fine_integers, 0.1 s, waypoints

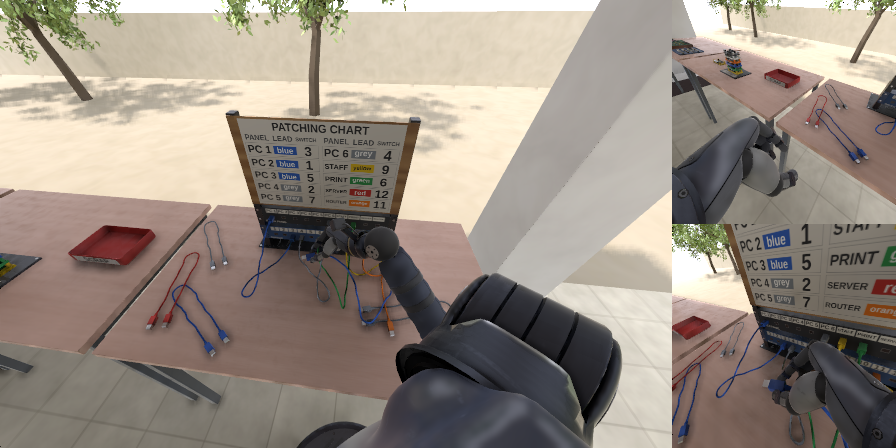R 466 -269 993, 36 58 -73, 85 -53 0, 5, tips 14 31 125, 16 57 126, 6 45 63, -10 43 55, -22 42 51. L 445 334 993, 9 -63 -77, -99 -14 0, 17, tips 15 -24 124, 15 -69 126, 6 -44 74, -10 -41 66, -21 -39 60. Base. Head -40 42. Camera 114 -54 1472, 57 -48 -67, -64 -77 0
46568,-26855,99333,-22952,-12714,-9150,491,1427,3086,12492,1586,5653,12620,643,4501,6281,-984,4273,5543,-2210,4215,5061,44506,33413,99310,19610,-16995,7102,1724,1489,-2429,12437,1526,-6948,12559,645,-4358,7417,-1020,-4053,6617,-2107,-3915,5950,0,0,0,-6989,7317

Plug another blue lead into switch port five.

49629,-26857,99233,-25449,-9326,-9957,0,1606,4315,12176,1747,4456,12243,639,4473,6282,-994,4294,5519,-2142,4127,5153,44510,33428,99304,19604,-16994,7106,1730,1487,-2439,12437,1520,-6911,12555,640,-4368,7438,-1028,-4049,6535,-2070,-3921,5961,5,0,-2,-6879,7350
